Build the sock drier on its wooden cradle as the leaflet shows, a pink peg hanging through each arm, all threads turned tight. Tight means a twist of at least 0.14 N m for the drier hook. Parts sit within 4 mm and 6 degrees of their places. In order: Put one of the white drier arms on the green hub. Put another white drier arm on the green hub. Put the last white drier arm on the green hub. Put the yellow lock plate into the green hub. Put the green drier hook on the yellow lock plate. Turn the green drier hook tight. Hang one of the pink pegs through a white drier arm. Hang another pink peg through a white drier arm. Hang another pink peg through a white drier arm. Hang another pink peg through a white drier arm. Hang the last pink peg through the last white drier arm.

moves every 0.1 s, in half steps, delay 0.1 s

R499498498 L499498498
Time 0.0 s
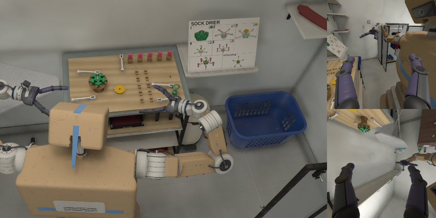C555 R516809477412529539460501408126t500426646i500574647e594831418 L423802461599507488488494401126t500575646i500426647e316818426

R499496498 L499496498
R500488496e501490497 L498490496e502496504
R500480496e502480495 L500480496e502490504
R500472496e502470495 L500472496e502480504
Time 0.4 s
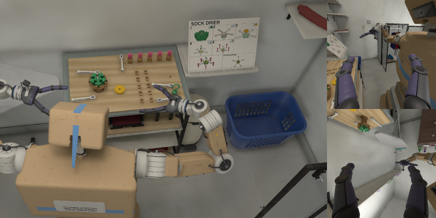C555 R516808477412529539460501408126t500426646i500574647e594830418 L423801461599507488488494401126t500575646i500426647e316818427

R499466498e502464495 L501466497e504474503
R499458498e502456495 L499458498e504468504
R499452498e502448495 L499450498e505464506
R500444496e504442494 L498444496e505460506
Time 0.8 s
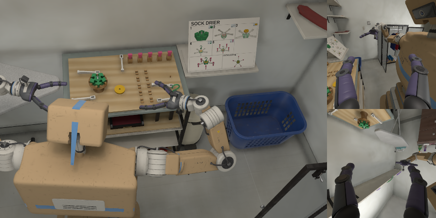C555 R516800477412529539460501408126t500426646i500574647e594822416 L423793461599507488488494401126t500575646i500426647e317813427

R500446496e502444495 L498448496e503458505
R501450497e502450495 L499452498e504458503
R499454498e501452497 L501454497e502458504
R499458498e501458497 L501458497e502462504
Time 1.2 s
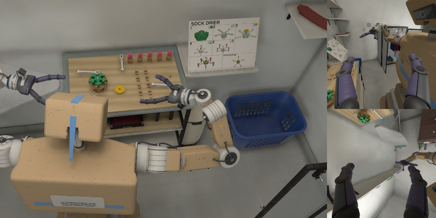C555 R516790477412529539460501408126t500426646i500574647e595811415 L423783461599507488488494401126t500575646i500426647e317804428

R498460496e501462497 L498460496e502468504
R500464496e501466497 L498464496e504472503
R500464496e499464498 L499464498e504468503
R499458498e499458498 L499458498e504462503
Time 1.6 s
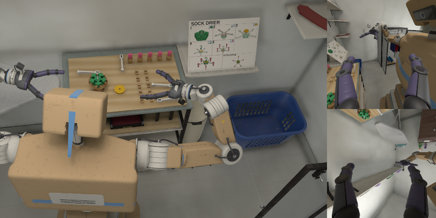C555 R516782477412529539460501408126t500426646i500574647e595803415 L423775461599507488488494401126t500575646i500426647e318797428

R499454498e501452497 L499454498e502458504
R501458497e501458497 L499458498e501462502
R500464496e501464497 L498464496e501468502
R498462496e501462497 L498462496e502468504
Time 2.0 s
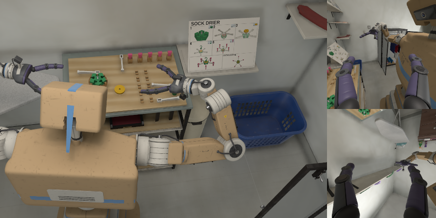C555 R516773477412529539460500408126t500426646i500574647e595792414 L423766461599507488488494401126t500575646i500426647e318787428

R498462496e499462498 L501462497e502466504
R499458498e499458498 L501456497e502462504
R499458498e499458498 L498458496e502462504
R501454497e501454497 L498456496e502460504
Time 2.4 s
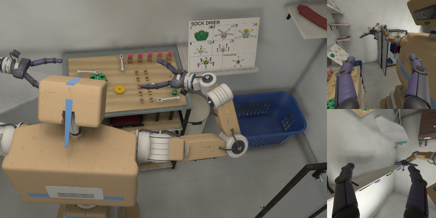C555 R516765477412529539460501408126t500426646i500574647e595783414 L423758461599507488488494401126t500575646i500426647e318779428

R500454496e501454497 L499454498e502460504
R500460496e499460498 L499460498e502464504
R498458496e499456498 L498456496e502462504
R499452498e500452500 L500452496e501456502
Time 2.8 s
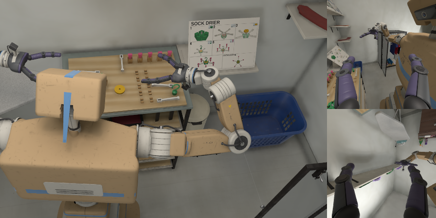C555 R516757477412529539460500408126t500426646i500574647e595777413 L423750462599507488488494401126t500575646i500426647e319773428

R498456496e500456500 L500458496e501458502
R500456496e501456497 L499456498e502460504
R500456496e501456497 L499456498e503462505
R501458497e501458497 L499458498e502462504
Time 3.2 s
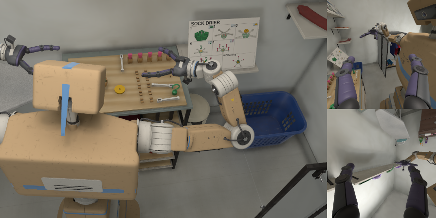C555 R516747477413529539460501408126t500426646i500574647e595765413 L423740462599507488488494401126t500575646i500426647e319762429

R499462498e500462500 L498462496e501466502
R498462496e500462500 L498462496e502466504
R500460496e499462498 L500462496e502466504
R500456496e501456497 L500456496e502462504
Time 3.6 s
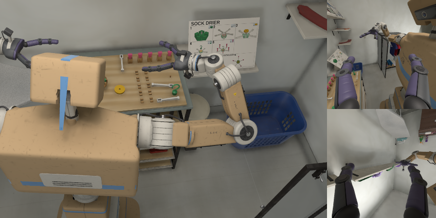C555 R516740477412529539460501408126t500426646i500574647e595759413 L423733462599507488488494401126t500575646i500426647e319757429

R498458496e501458497 L498458496e502464504
R498462496e501462497 L499462498e504468504
R500472496e497472499 L499472498e502468499
R501480497 L498478496e500472500
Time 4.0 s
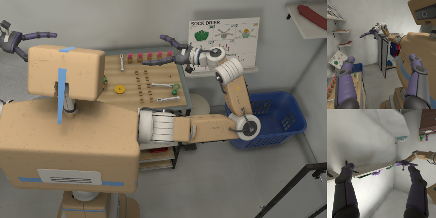C555 R516732477412529539460501408126t500426646i500574647e596751412 L423725462599507488488494401126t500575646i500426647e319750429

R498488496 L498486496
R498494496
hold
hold
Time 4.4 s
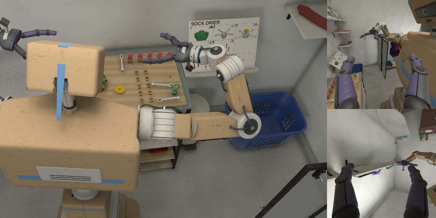C555 R516731477412529539460501408126t500426646i500574647e595748412 L423723462599507488488494401126t500575646i500426647e319746429

R500496496 L500498496
hold
B500500501
B499499504
B499497510
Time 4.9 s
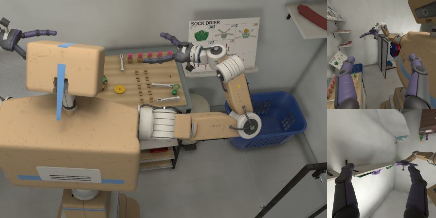C555 R516730477412529539460501408126t500426646i500574647e595748412 L423723461599507488488494401126t500575646i500426647e319746428

B498496516
B497495522
B496493527
B496491532
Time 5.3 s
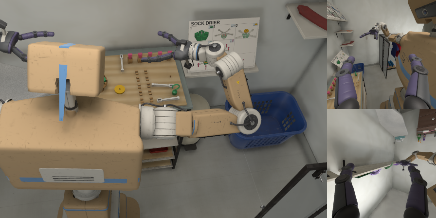C555 R514730479411529535464501407126t500426646i500574647e596748417 L422723459599507492493494400126t500575646i500426647e319746422

B496490538
B495489544
B494488549
B493486554
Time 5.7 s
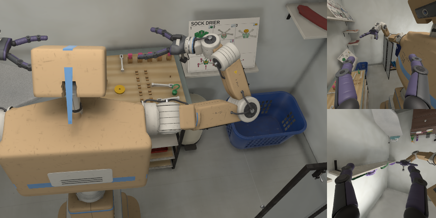C555 R507730484407529523476501403126t500426646i500574647e596748435 L418723453600507505505494400126t500575646i500426647e322746400

B493485558
B492484561
B492483566
B492482571
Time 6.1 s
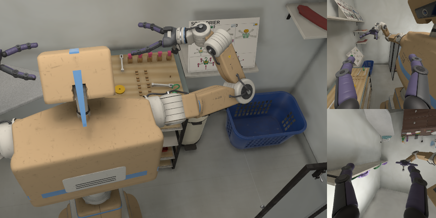C555 R499730488405529509490501400126t500426646i500574647e594748451 L415723444598507519520494402126t500575646i500426647e327746380

B491481574
B491480576
B491479578
B491479582
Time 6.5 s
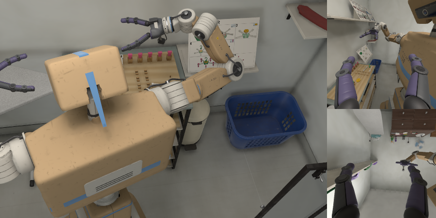C555 R486730492405529489512501401126t500426646i500574647e587748476 L413723431591507540540494409126t500575646i500426647e340746350

B490478585
B490478586
B490477587
B490476590
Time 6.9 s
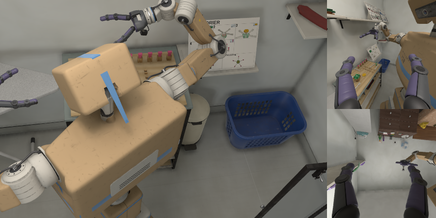C555 R470730493410529466535501406126t500426646i500574647e572748502 L415723416579507561561494421126t500575646i500426647e363746320

B490476590
B490477588
B489476591
B490477590
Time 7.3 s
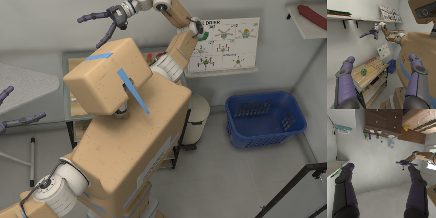C555 R454730490422529444558500419126t500426646i500574647e550748525 L420723402561507579579494439126t500575646i500426647e395746295

B490477590
B490478587
B490478584
B490478584
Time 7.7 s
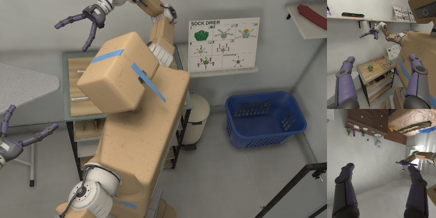C555 R439730482439529426577501436126t500426646i500574647e523748541 L428723388539507592592494462126t500575646i500426647e432746279

B491478582
B491479580
B491480576
B491481573
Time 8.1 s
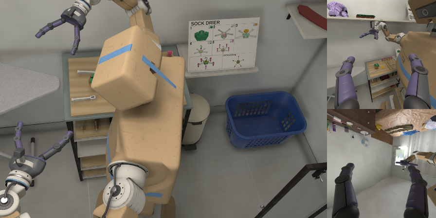C555 R427730473458529414590501456126t500426646i500574647e495748549 L439723379516507599599494485126t500575646i500426647e468746274

B492482568
B492483566
B493485561
B493486557
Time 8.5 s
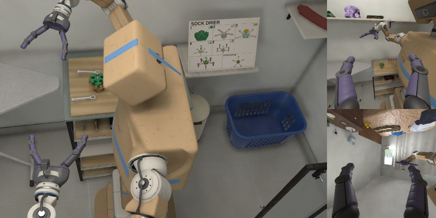C555 R419730462476529407597501476126t500426646i500574647e470748551 L450723373495507600600494505126t500575646i500426647e500746276

B494486552
B494488546
B495489541
B495491537
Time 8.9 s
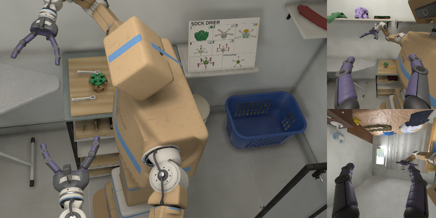C555 R414730453492529405600500492126t500426646i500574647e448748548 L460723370479507597597494522126t500575646i500426647e527746283

B496492531
B497494525
B498495520
B498496514
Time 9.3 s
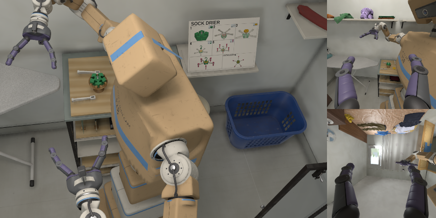C555 R413730448500529404600501500126t500426646i500574647e440748546 L464723369471507595595494529126t500575646i500426647e536746287

B499498508
hold
hold
hold
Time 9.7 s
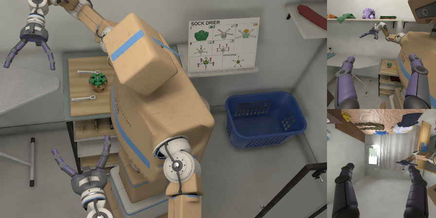C555 R412730446503529404600501503126t500426646i500574647e437748545 L466723369468507595595494532126t500575646i500426647e540746288

hold
hold
hold
R498506501503502496500
R486522498505506488500
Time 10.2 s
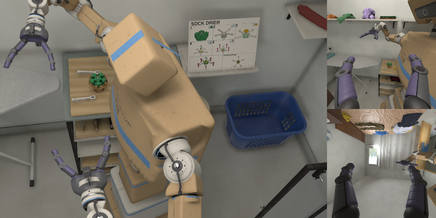C555 R412730446502529404600500503126t500426646i500574647e437748545 L466723368469507595595494532126t500575646i500426647e540746288

R472542498508512480500
R462566499512516471500e493504495
R453592504518520464500e493504495
R449620510526526458500e496502496
